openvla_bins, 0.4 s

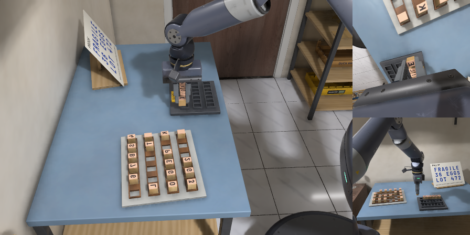R 18 -59 1001, 2 75 66, -100 5 -3, 21. Camera 698, -1 -75 -67

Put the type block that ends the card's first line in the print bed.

134 120 144 129 130 131 26
